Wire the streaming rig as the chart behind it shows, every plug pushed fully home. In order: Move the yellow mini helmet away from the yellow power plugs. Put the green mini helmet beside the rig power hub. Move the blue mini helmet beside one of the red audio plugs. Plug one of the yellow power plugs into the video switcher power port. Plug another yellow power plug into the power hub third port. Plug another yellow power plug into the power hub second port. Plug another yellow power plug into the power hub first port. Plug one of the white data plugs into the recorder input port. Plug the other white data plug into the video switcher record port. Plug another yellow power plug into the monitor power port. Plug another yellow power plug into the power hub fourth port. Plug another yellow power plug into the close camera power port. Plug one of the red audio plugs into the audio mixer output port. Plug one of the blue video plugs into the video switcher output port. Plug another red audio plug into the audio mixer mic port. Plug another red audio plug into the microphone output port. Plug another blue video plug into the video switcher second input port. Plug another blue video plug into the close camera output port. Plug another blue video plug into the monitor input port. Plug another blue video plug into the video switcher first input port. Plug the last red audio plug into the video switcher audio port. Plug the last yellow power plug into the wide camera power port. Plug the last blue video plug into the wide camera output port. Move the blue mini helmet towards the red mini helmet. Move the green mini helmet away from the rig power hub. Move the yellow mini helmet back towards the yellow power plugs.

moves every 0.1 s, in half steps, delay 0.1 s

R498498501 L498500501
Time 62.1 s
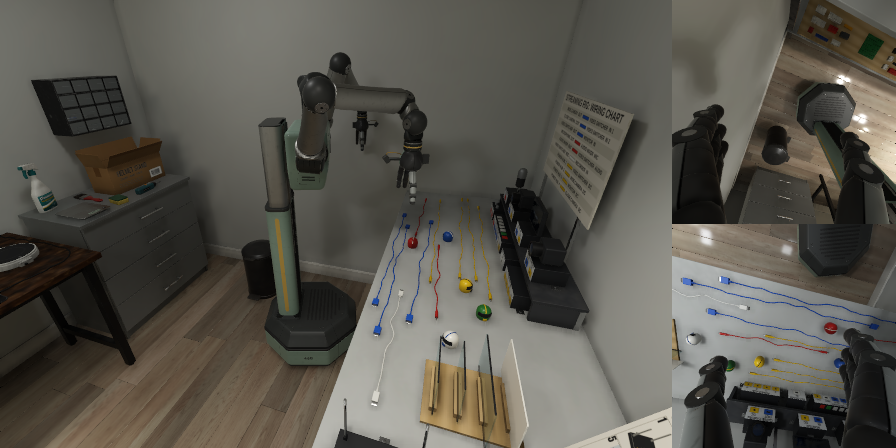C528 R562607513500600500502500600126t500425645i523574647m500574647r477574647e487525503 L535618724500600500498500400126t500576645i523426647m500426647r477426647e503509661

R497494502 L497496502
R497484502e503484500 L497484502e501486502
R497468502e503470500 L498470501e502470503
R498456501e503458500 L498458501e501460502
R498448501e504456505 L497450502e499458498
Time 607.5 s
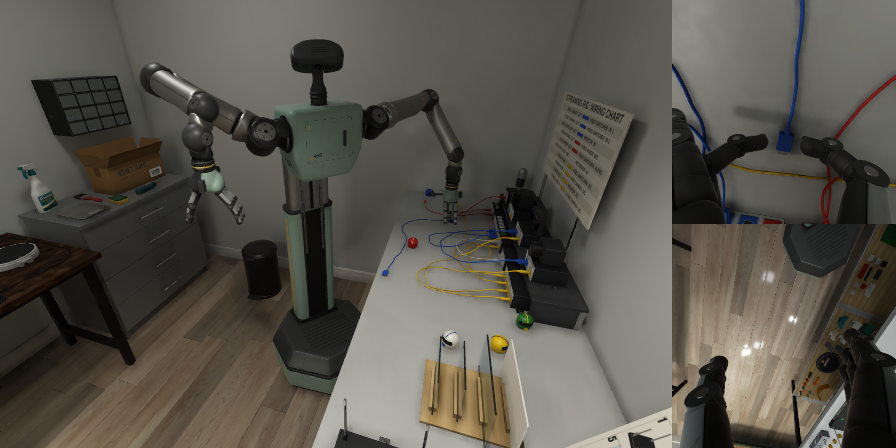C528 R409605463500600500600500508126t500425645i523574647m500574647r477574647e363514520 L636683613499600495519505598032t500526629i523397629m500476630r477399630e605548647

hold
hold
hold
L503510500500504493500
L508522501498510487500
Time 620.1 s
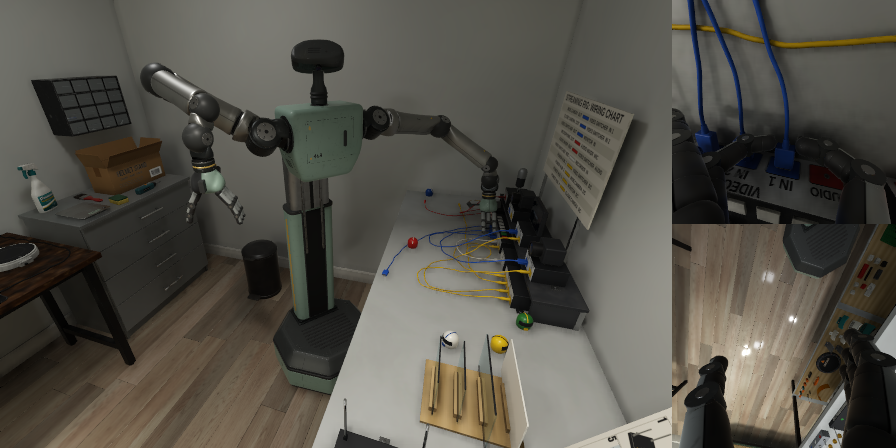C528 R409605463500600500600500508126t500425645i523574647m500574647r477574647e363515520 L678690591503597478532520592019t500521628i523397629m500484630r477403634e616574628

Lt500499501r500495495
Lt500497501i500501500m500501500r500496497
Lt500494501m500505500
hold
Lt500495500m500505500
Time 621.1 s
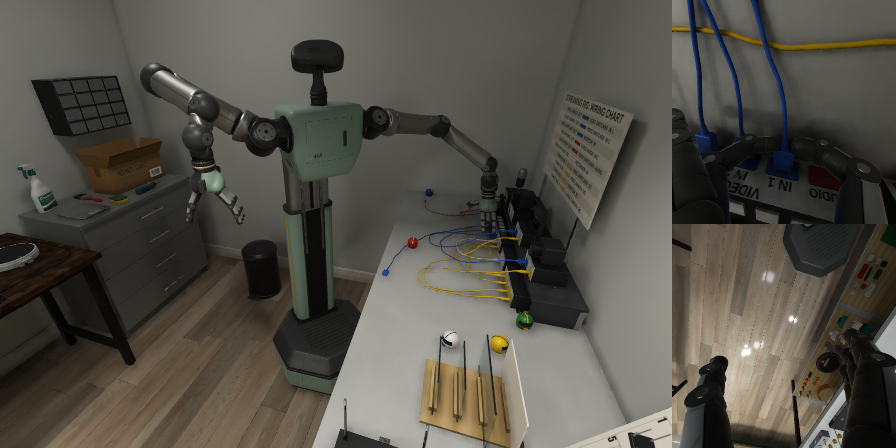C528 R409605463500600500600500508126t500425645i523574647m500574647r477574647e363514520 L677690592503597478532520593010t500517628i523398630m500489628r477400631e616574628

L503496498t500493498i500507505m500508497r500506505
L508496497t500492497i500507505m500510496r500506505
L513498493t500491496i500507505m500512494r500506504
L515498489497500500500t500491496i500507504
L516498488i500507504m500509496
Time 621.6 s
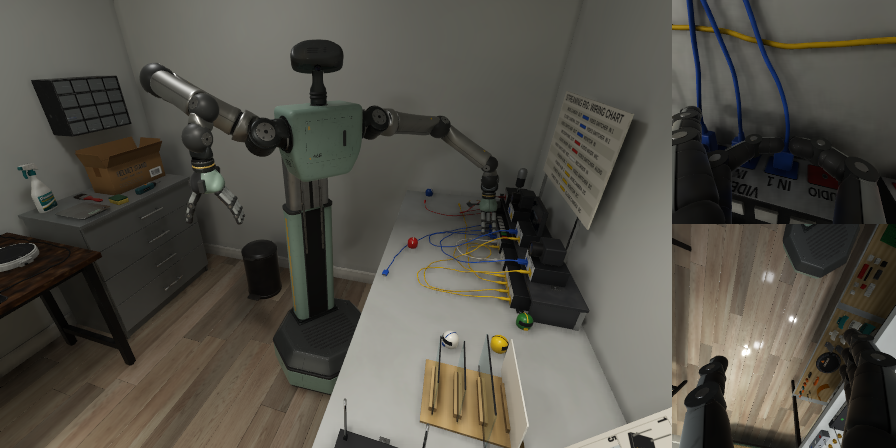C528 R409605463500600500600500508126t500425645i523574647m500574647r477574647e363514520 L678690591503597478532520593001t500513627i523408638m500494627r477409638e616575627

L519498489t500494498i500505503m500506498r500501501
L520498490t500496499i500506503m500504499
Lm500503500
L517500493t500497500i500503501m500502500r500500499
L514498495t500498500i500499499m500501500r500498499
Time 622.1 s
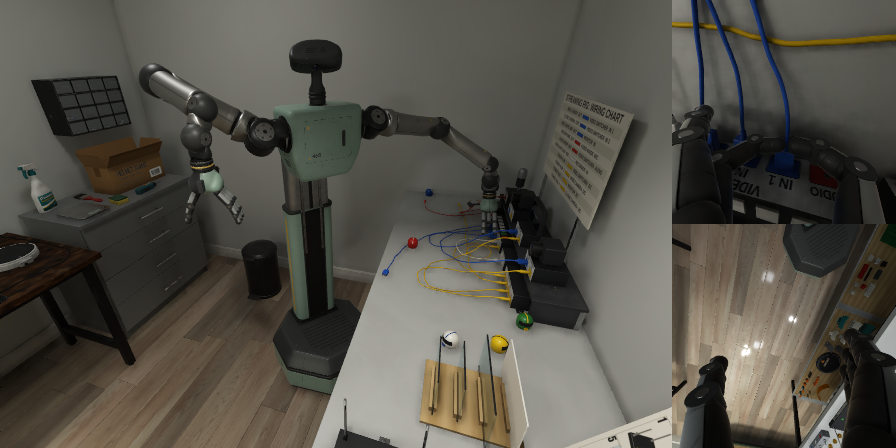C528 R408605464500600500600500508126t500425645i523574647m500574647r477574647e363515520 L678690591502597477531521593002t500513628i523418643m500494628r477410639e616576626

L511500495i500495497m500500501r500496497
L513500493i500492496r500494496
Li500491495m500500501r500493495
Lt500499500i500491495r500494495
L513498493i500494496m500499501r500496496
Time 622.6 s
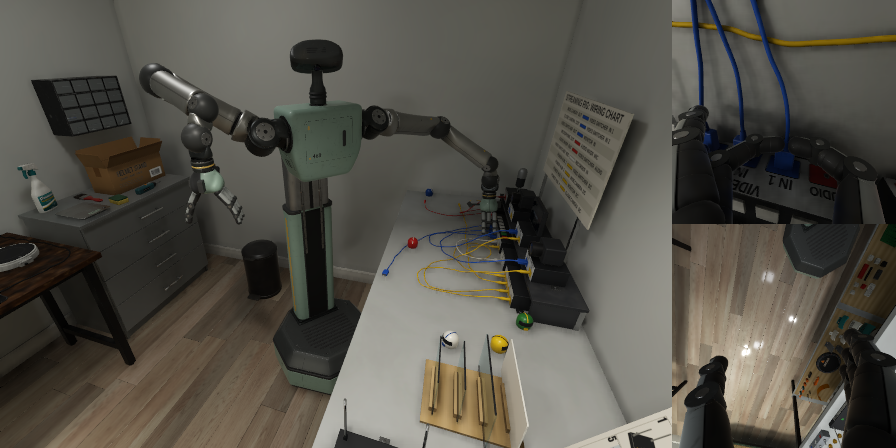C528 R408605464500600500600500508126t500425645i523574647m500574647r477574647e363515520 L678690591503597477531521593003t500513628i523412640m500493629r477406637e616575627

L506498495t500501500i500494496m500497501r500496497
L502496499500500500500t500505500i500493495m500491501
L502496499t500508500i500492493m500488501
L502496499t500508501m500489501r500496497
L501496502t500508502r500496496
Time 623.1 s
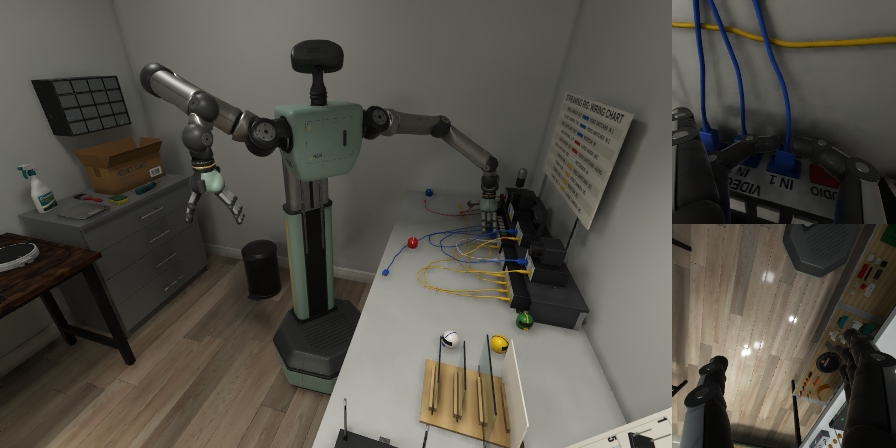C528 R409605463500600500600500508126t500425645i523574647m500574647r477574647e363515520 L678689591503597477531521593012t500516628i523401633m500486630r477403634e616574628

L498490504r500496496
L488472504t500504501m500499500
L480448507t500501500
L463434514500498500500t500499500
L444428521500496500500
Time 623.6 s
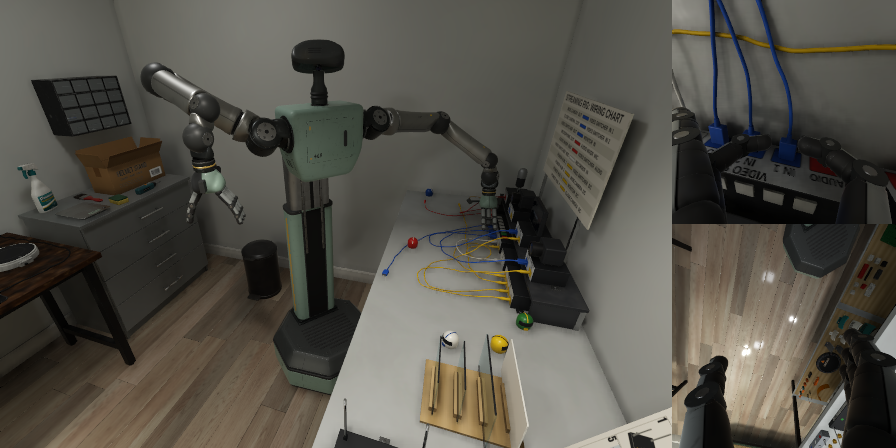C528 R409605463500600500600500508126t500425645i523574647m500574647r477574647e363514520 L676684592503597477531521593026t500524629i523401633m500480631r477398630e615569632

L434426525500490500500t500498500e462414560
L435424530497482500500
L449420535493472497500
L460420541492464496500
L465432550494458499500
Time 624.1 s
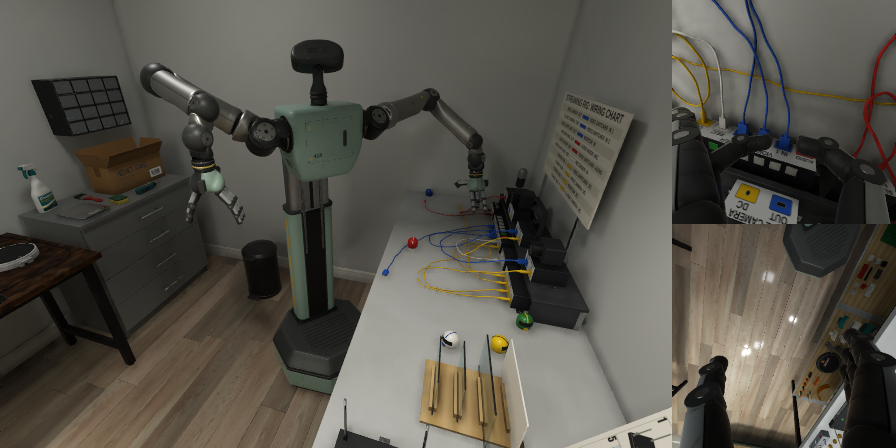C528 R409605463500600500600500508126t500425645i523574647m500574647r477574647e363514520 L661663599508597476518522596024t500522629i523401633m500480631r477398629e604545647

L464450563498454504500
L465470565502458506500
L471484555505466506500
L483494532502480503500
L495498511501494502500
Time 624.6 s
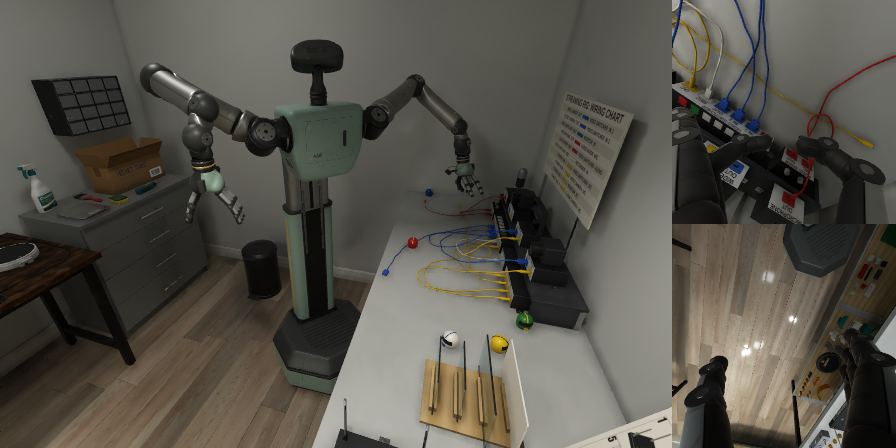C528 R409605463500600500600500508126t500425645i523574647m500574647r477574647e363515520 L653651614514597481480522595024t500522629i523401633m500480631r477398629e590533657

hold
hold
L498500501
hold
B497503500
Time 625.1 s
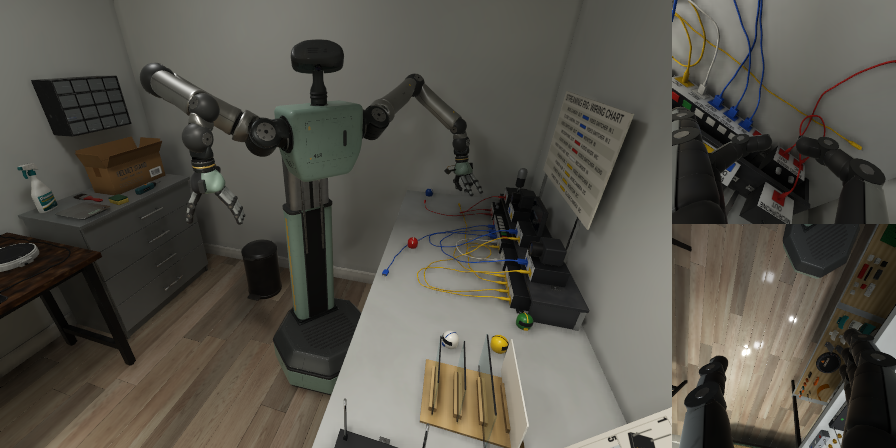C528 R409605463500600500600500508126t500425645i523574647m500574647r477574647e363514520 L652651615514597481477521595024t500522629i523401633m500480631r477398629e589532657

B490511502
B480523504
B471533505
B465539505
B464540506
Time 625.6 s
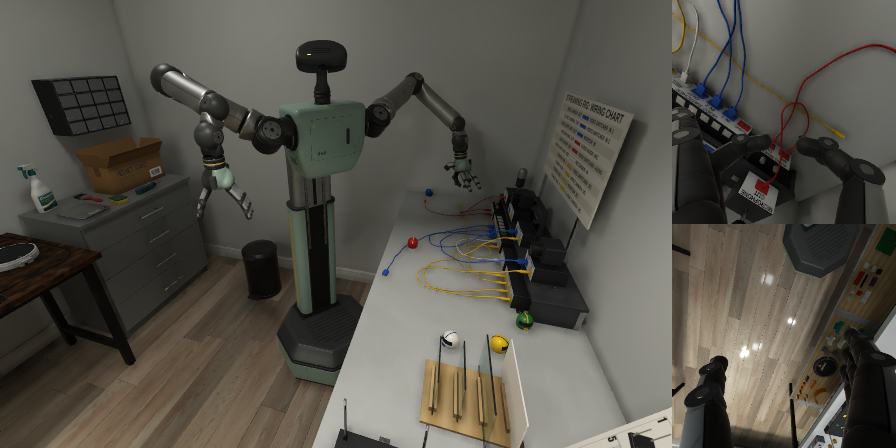C528 R414605476500600500600500510126t500425645i523574647m500574647r477574647e368514531 L656651631514597482476521595024t500522629i523401633m500480631r477398629e592532670

B466538506
B472531505
B481521503
B491510502
hold
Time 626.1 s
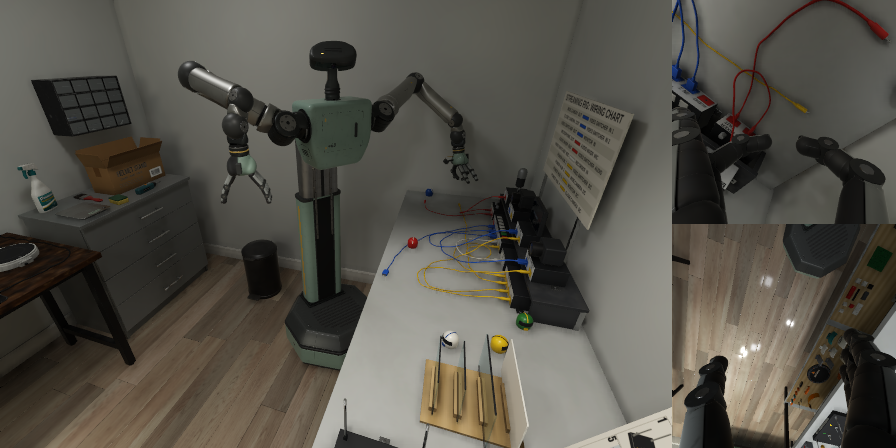C528 R424604498500600500599500511126t500425645i523574647m500574647r477574647e376515552 L663651657515597481474522594024t500522629i523401633m500480631r477398629e598532695

hold
hold
hold
hold
hold
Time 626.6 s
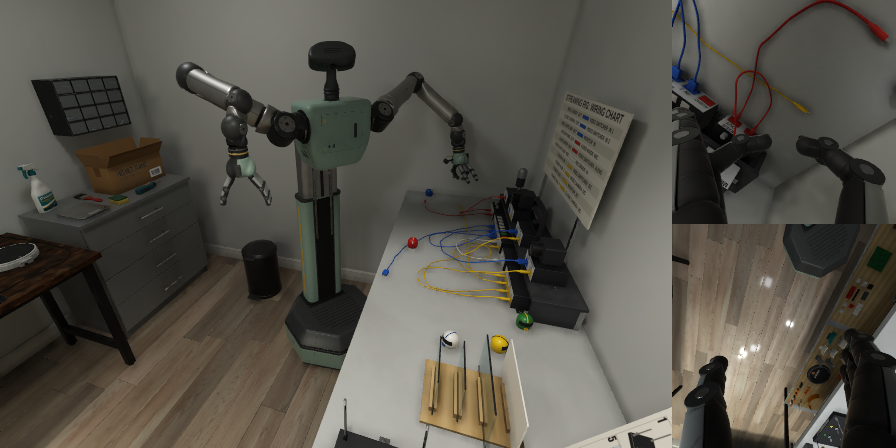C528 R424605497500600500599500511126t500425645i523574647m500574647r477574647e377515552 L662651656515597482474521594024t500522629i523401633m500480631r477398629e598532696

hold
hold
L481498518502484503500
L463498541505468506500
L443498548506458508500
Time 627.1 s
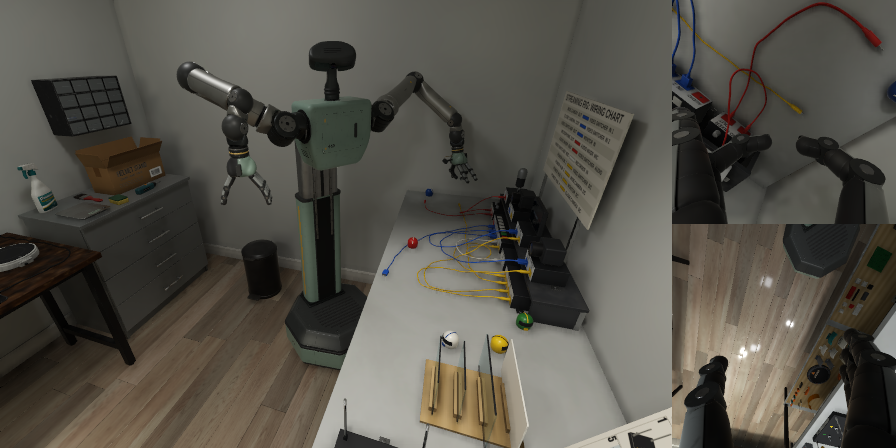C528 R424605497500600500599500511126t500425645i523574647m500574647r477574647e377514552 L660651660514598484466520592024t500522629i523401633m500480631r477398629e597532697

L429502546506452508500
L422514536504450509500
L418528527504448509500
L423542516504448509500
L430556509501448509500
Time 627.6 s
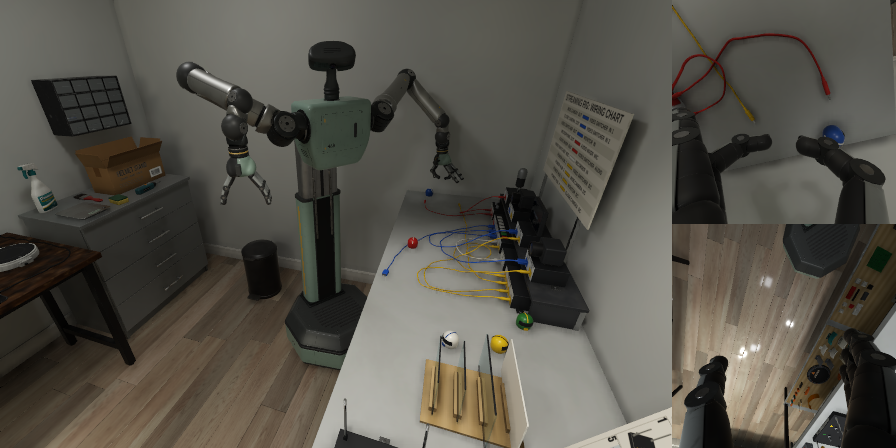C528 R423605497500600500599500511126t500425645i523574647m500574647r477574647e377514552 L640656670510599495427511567024t500522629i523401633m500480631r477398629e588529701

L440568502500450507500
L449576497500454507500
L461576501501466504500
L474570504501480502500
L485558506
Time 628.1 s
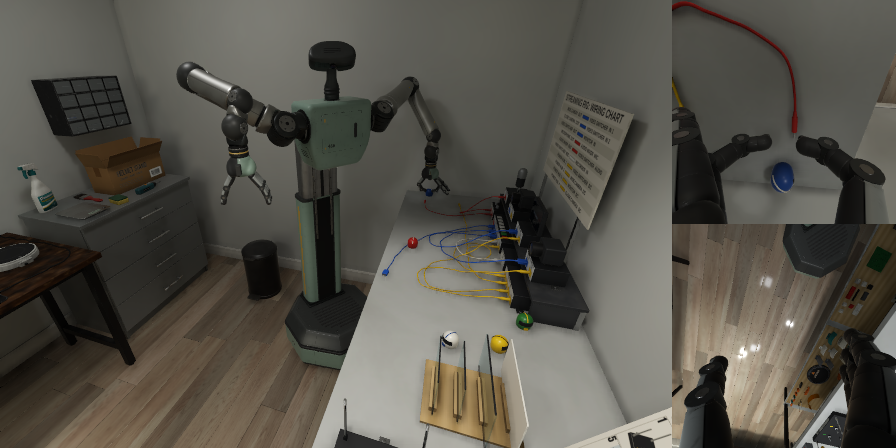C528 R424605497500600500599500511126t500425645i523574647m500574647r477574647e377515552 L626675670505600499406505533024t500522629i523401633m500480631r477398629e593538702

L493544507500498500500
L497524507
hold
hold
hold
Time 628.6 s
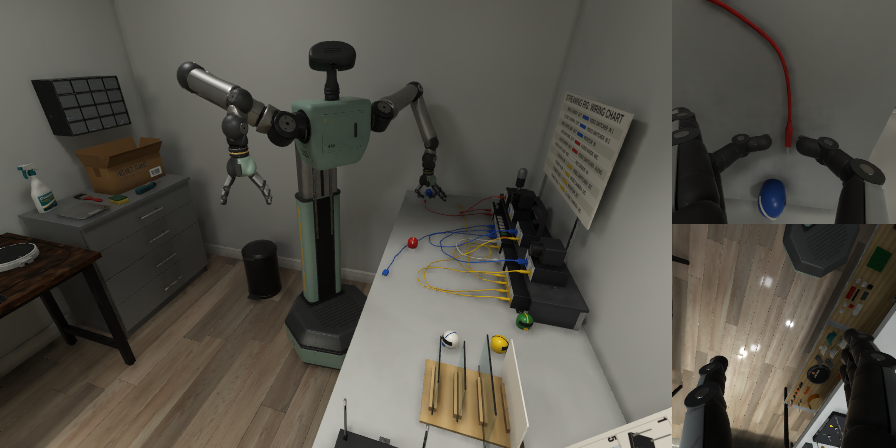C528 R424605497500600500599500511126t500425645i523574647m500574647r477574647e377515552 L625683671505600499405505530024t500522629i523401633m500480631r477398629e599544700

hold
hold
L499500498
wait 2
L500500500
hold
L498502501
L498510504500498500500
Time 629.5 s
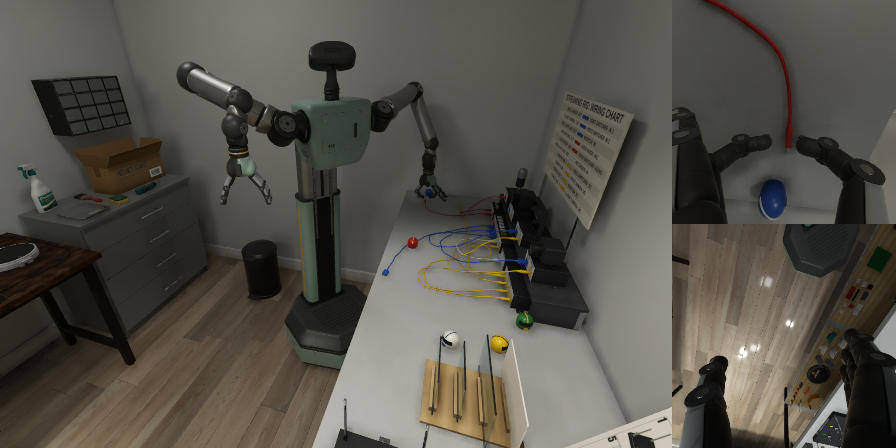C528 R424605497500600500599500511126t500425645i523574647m500574647r477574647e377515552 L625684671505600499405505531024t500522629i523401633m500480631r477398629e599544700

L497522510500496500500
L497528510500496500500
L497530507499496498500
L498524504
L500518503
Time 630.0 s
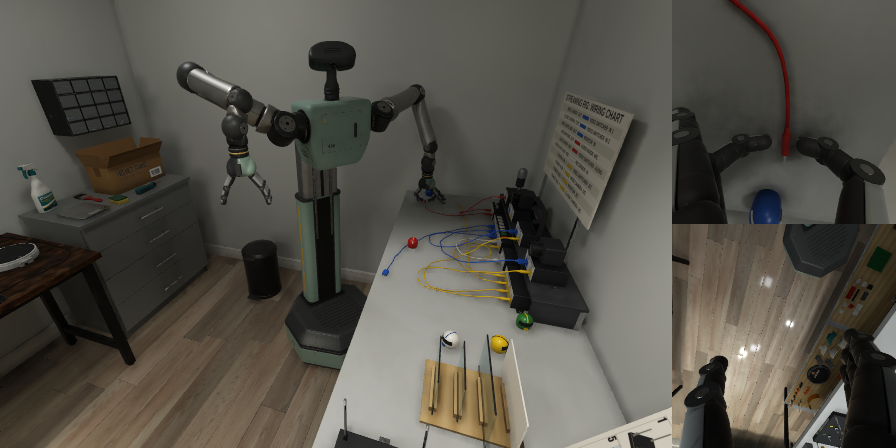C528 R424605497500600500599500511126t500425645i523574647m500574647r477574647e377515552 L624690673505600499404505528024t500522629i523401633m500480631r477398629e602547698

L498510501
L500504500500500500500
hold
Lt500502502
Lt500501502m500502500
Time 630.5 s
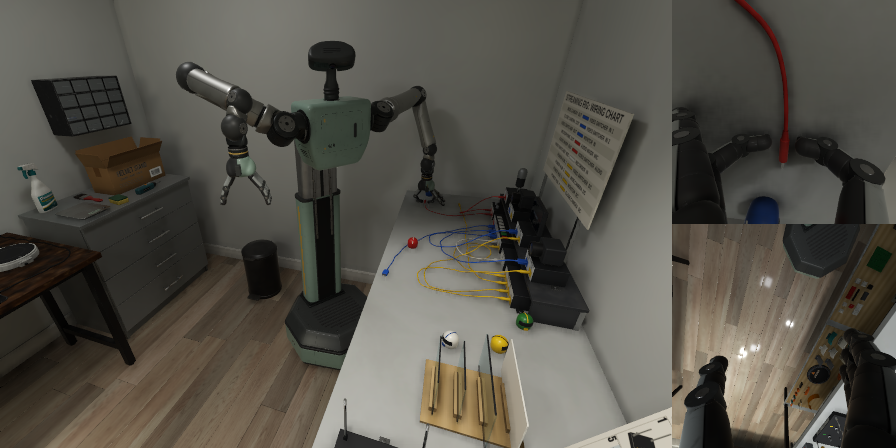C528 R423605497500600500599500511126t500425645i523574647m500574647r477574647e377515552 L624692673505600499404505527023t500520628i523401633m500480631r477398629e603549697

Lt500497501m500505500
hold
Lt500497501m500505500
Lt500497501m500505500
Lm500505500
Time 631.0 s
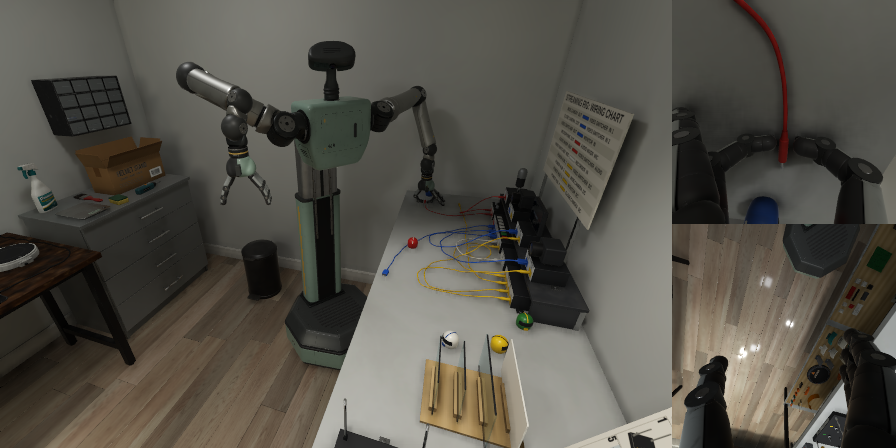C528 R423605497500600500599500511126t500425645i523574647m500574647r477574647e377515552 L624692673505600499404505527015t500518628i523401633m500485630r477398629e603549697

Lt500497501m500505500
Lt500497501m500505500
Lt500497501m500505500
Lt500497501m500505500
Lt500498499m500506496r500501501
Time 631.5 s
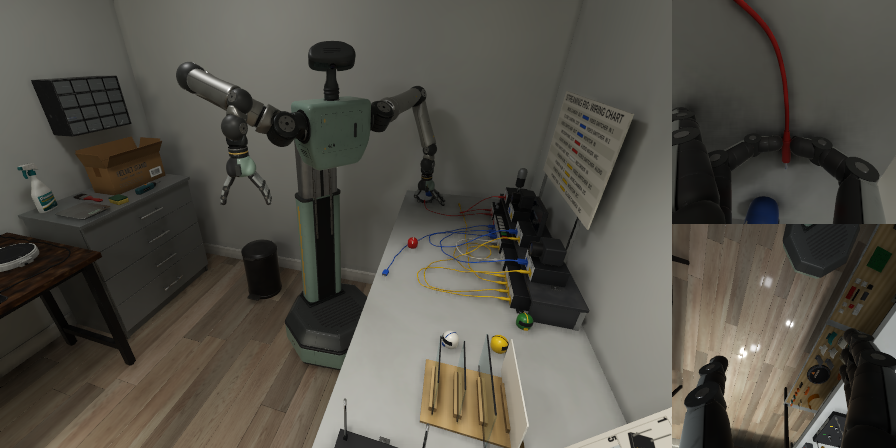C528 R423605497500600500599500511126t500425645i523574647m500574647r477574647e377515552 L624692673505600499404505527006t500515628i523401633m500491631r477398629e603549697

Lt500489493i500499499m500518486r500504503
Lt500482487i500502502m500528475r500506505
Lt500480486i500505504m500529473r500506505
L500500500t500480487i500506504m500530474r500506505
L498492501i500507505r500507505e492498506
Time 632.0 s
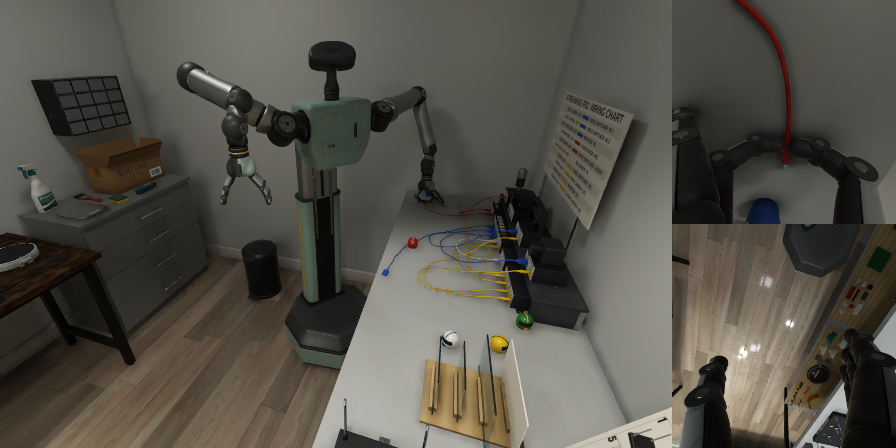C528 R424605497500600500599500511126t500425645i523574647m500574647r477574647e377515552 L625692673505600499404505527002t500513626i523403634m500494629r477403634e603549697

L497484500r500507505e485494511
L499476498i500507504m500530472r500507504
L500470500t500481486i500507504r500507504
L498464501i500507504r500507504
L497462500i500507504r500507504
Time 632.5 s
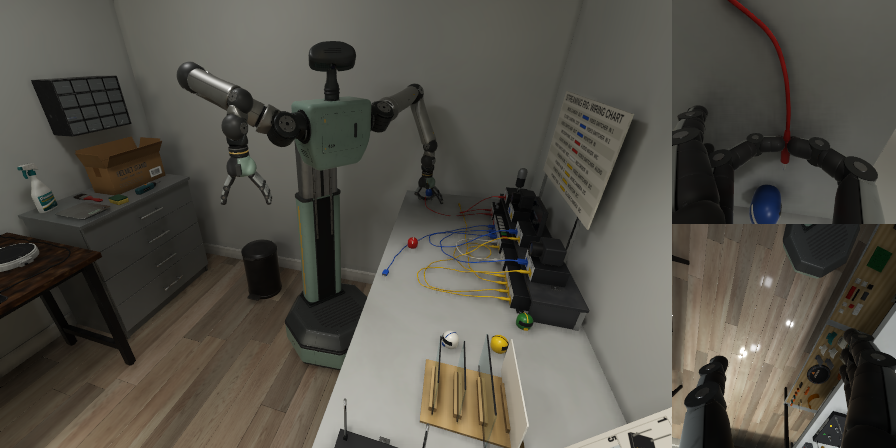C528 R424605497500600500599500511126t500425645i523574647m500574647r477574647e377515552 L624686673505600499404505527001t500513627i523413641m500494630r477413640e600546700

L498476501i500506503r500506503
L500492500r500506503
Li500503501
Li500503501
hold
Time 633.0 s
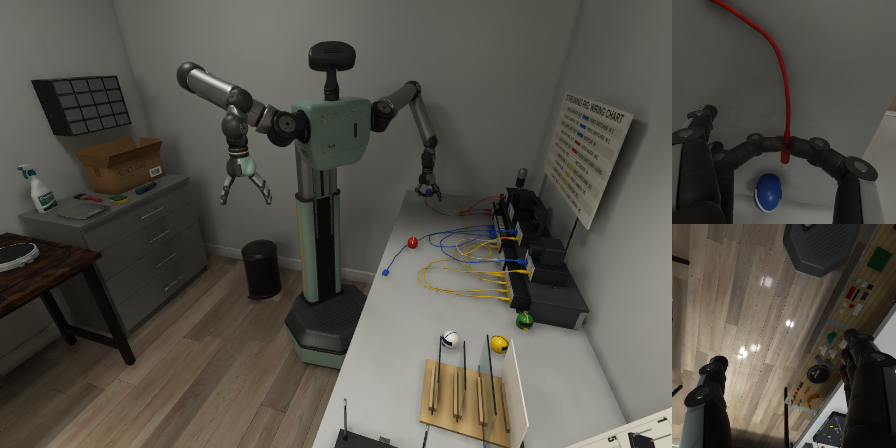C528 R424605497500600500599500511126t500425645i523574647m500574647r477574647e377515552 L624682673505600499404505527001t500513627i523421644m500494630r477421645e597543701

hold
L501472492500502500500
L504444482499506498500
L511436470499520496500
L520442459497534492500e479476505
L530456449495542494500e491488501
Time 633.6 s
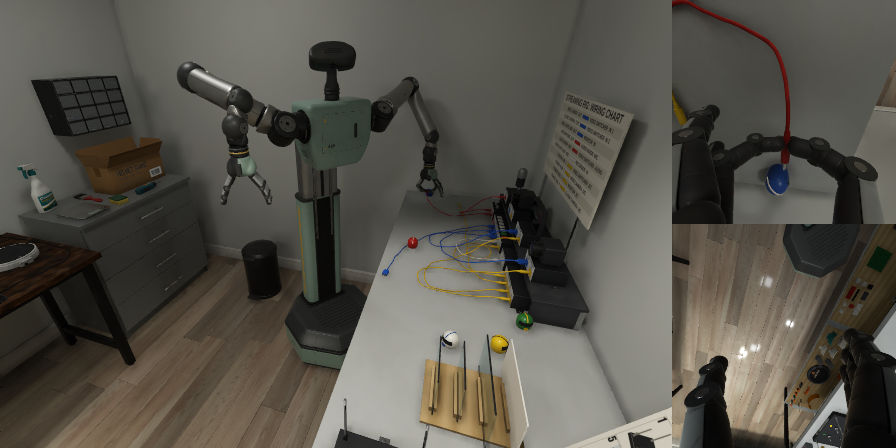C528 R424605497500600500599500511126t500425645i523574647m500574647r477574647e377515552 L626673669507600498406507535001t500513627i523422645m500494630r477422645e593537702

L537470442494544492500
L540484439494544492500
L542492438494544492500
L543498440493544493500
L543500440491546494500
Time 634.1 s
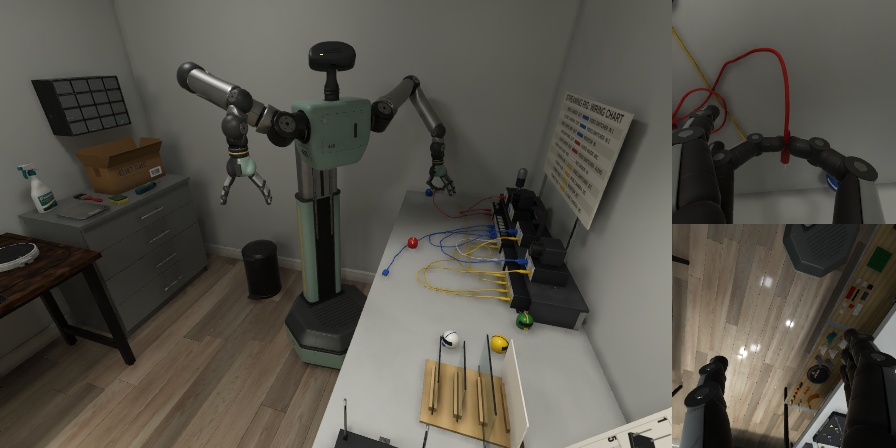C528 R424605497500600500599500511126t500425645i523574647m500574647r477574647e377515552 L636665653512599489429516568001t500513627i523422645m500494630r477422645e595537700

L543500440490544493500
L544500438490544493500
L543500440489544495500
L543498440489544495500e534530478
L544498438489544495500e534534478
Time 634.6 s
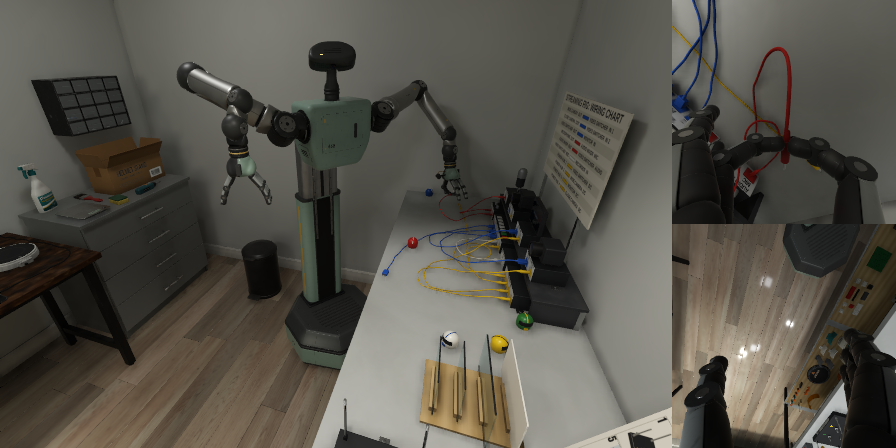C528 R424605497500600500599500511126t500425645i523574647m500574647r477574647e377515552 L648666636510596475465527590001t500513627i523422645m500494630r477422645e604542695

L543500440489544498500
L542502438490544500500
L544506438492544499500
L546514437491542501500
L544524438492540503500
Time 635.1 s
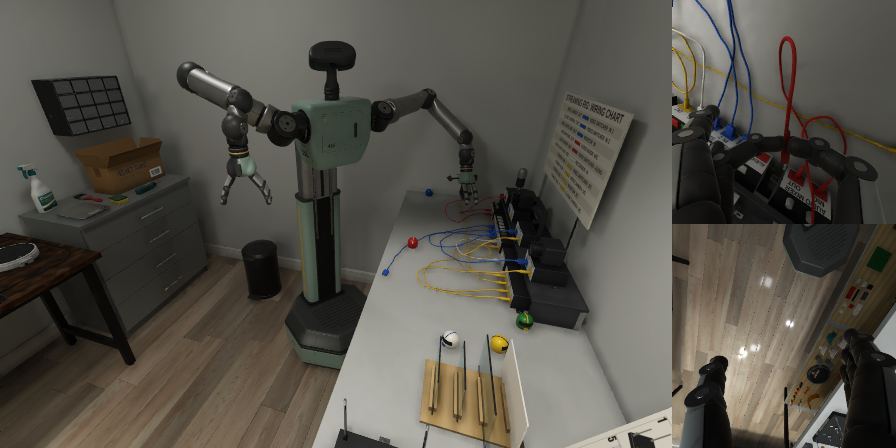C528 R424605497500600500599500511126t500425645i523574647m500574647r477574647e377514552 L660666618499593463506537593001t500513627i523422645m500494630r477422645e615552686

L546546447494534502500
L545566460496526501500
L539568475497516500500
L529560486
L521546495499500498500
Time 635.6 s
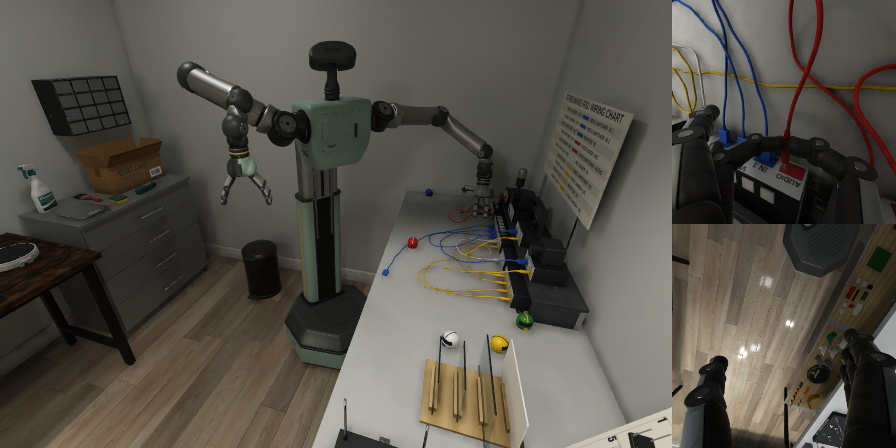C528 R424605497500600500599500511126t500425645i523574647m500574647r477574647e377514552 L672680605486591460531542585001t500513627i523422645m500494630r477422645e627571667

L515530497
L509514499
hold
hold
hold
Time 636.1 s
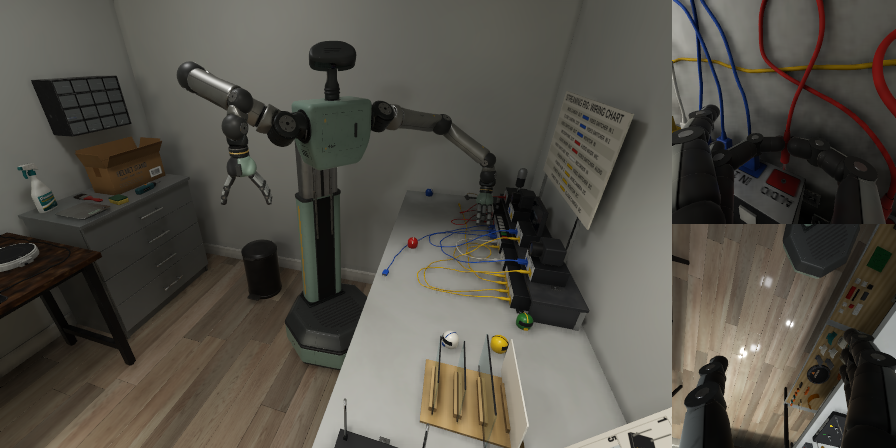C528 R424605497500600500599500511126t500425645i523574647m500574647r477574647e377514552 L676688604486591460531542585001t500513627i523422645m500494630r477422645e628578661

hold
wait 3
L507496500
L514496499
L514498495
L509498496
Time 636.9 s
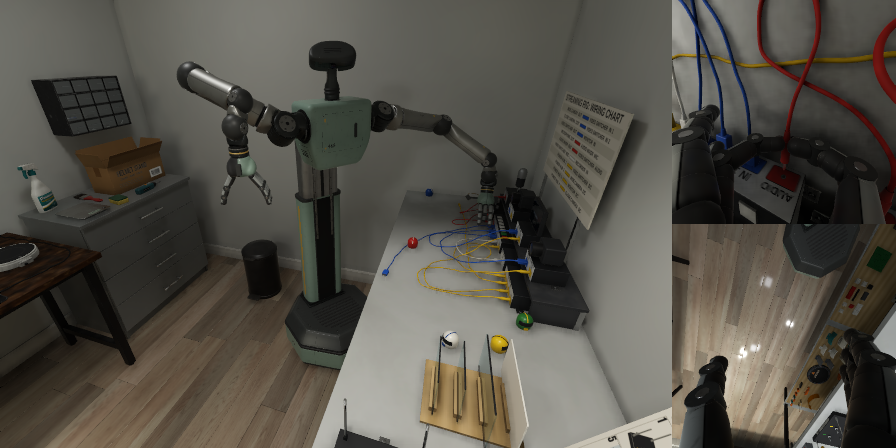C528 R424605497500600500599500511126t500425645i523574647m500574647r477574647e377514552 L678688604486591460531542585001t500513627i523422645m500494630r477422645e629579659

L504498499
hold
hold
hold
L500498500
L504498499
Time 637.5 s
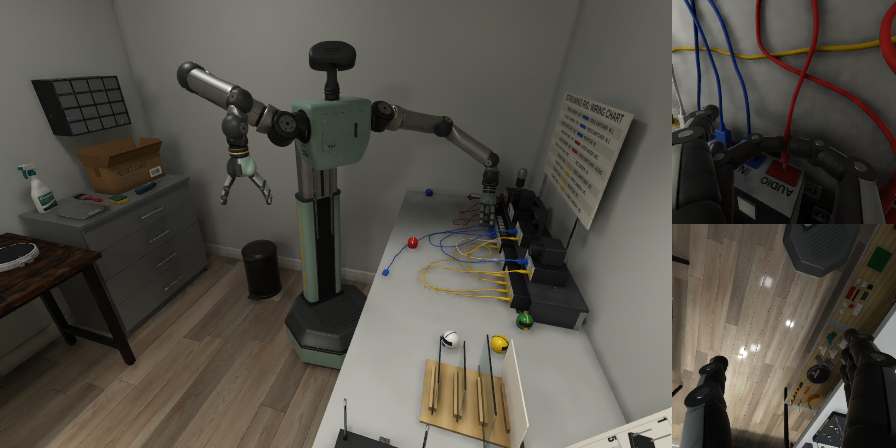C528 R424605497500600500599500511126t500425645i523574647m500574647r477574647e377514552 L679688603486591460531542585001t500513627i523422645m500494630r477422645e629580657

L506498498
L505498496
L506498495
L509498496
L514496495
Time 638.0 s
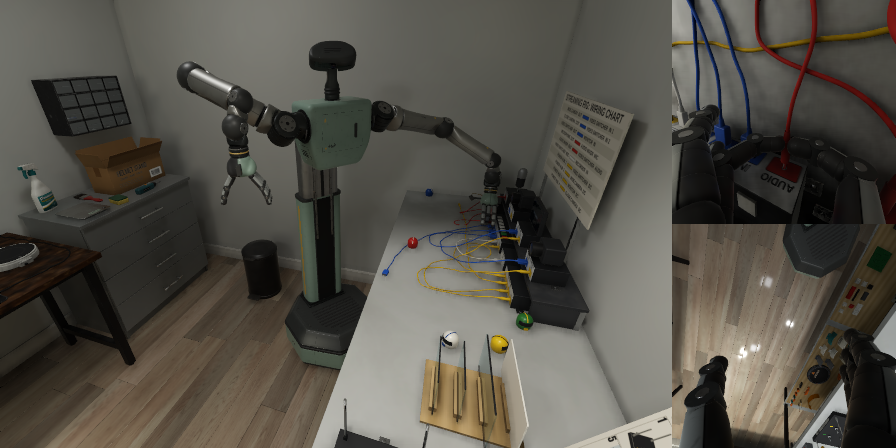C528 R424605497500600500599500511126t500425645i523574647m500574647r477574647e377514552 L681688603486591460531542585001t500513627i523422645m500494630r477422645e630581654

L515496494
L515498494
L518498494
L521498492
L523496491
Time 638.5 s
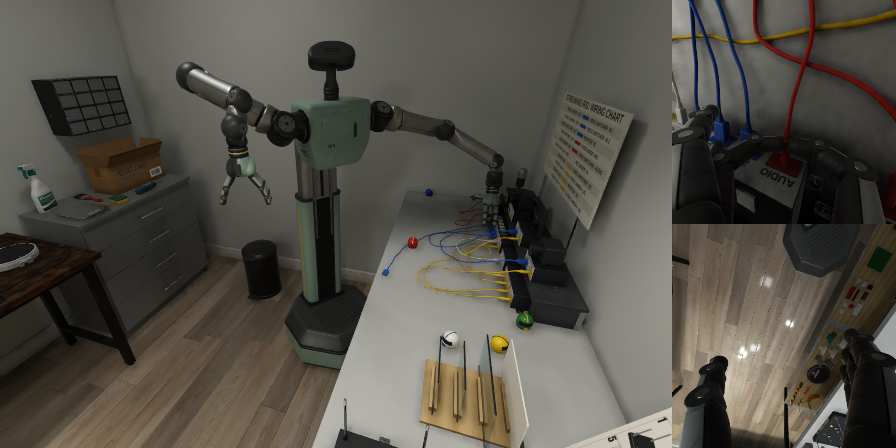C528 R423605497500600500599500511126t500425645i523574647m500574647r477574647e377514552 L683688602485591461532542585001t500512627i523422645m500494630r477422645e630583650

hold
hold
L514498495
L509496496
L508496497
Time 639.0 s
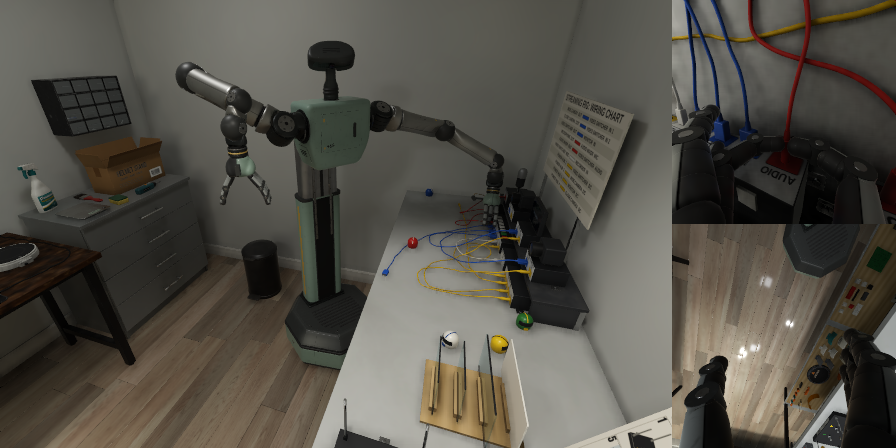C528 R423605497500600500599500511126t500425645i523574647m500574647r477574647e377514552 L684688602486591460534542584001t500513627i523422645m500494630r477422645e630583649

hold
hold
hold
L502496499
L496496501
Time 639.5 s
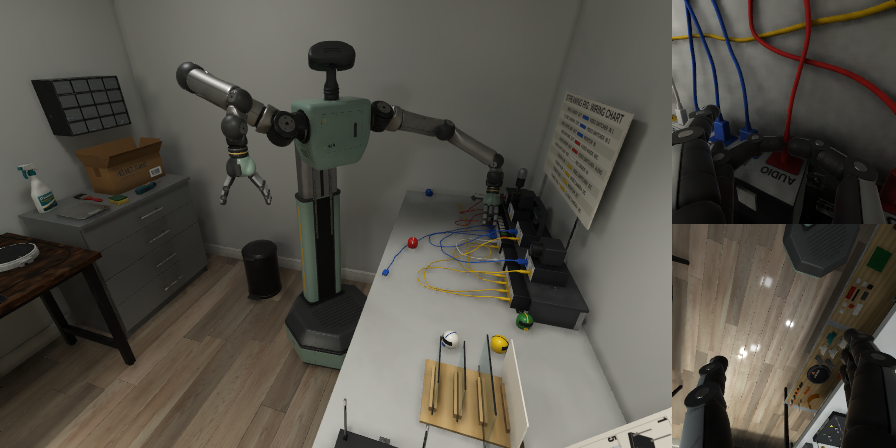C528 R423605497500600500599500511126t500425645i523574647m500574647r477574647e377514552 L684688602486591460534542584001t500513627i523422645m500494630r477422645e630583650

L496496501
L496496501
hold
hold
Li500493497r500494497
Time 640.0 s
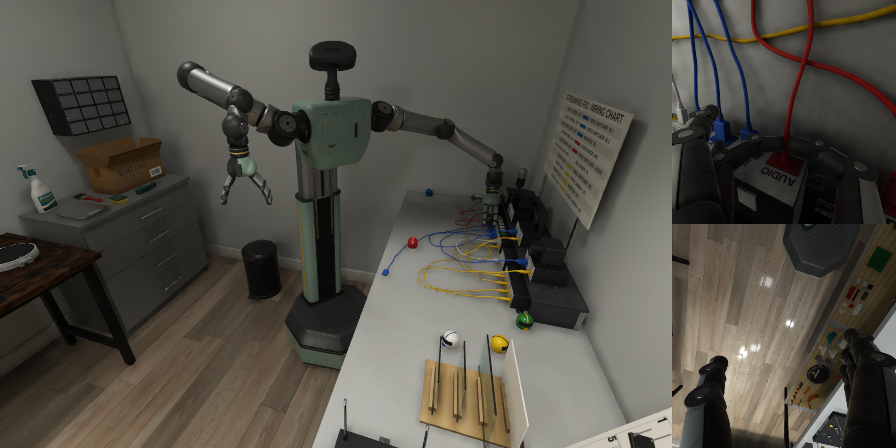C528 R424605497500600500599500511126t500425645i523574647m500574647r477574647e377514552 L683688602486591460533542585001t500513627i523422645m500494630r477422645e630582652

Li500482490r500482489
Li500479486r500478486
Li500481486r500479486
Lr500482486
Lr500487488
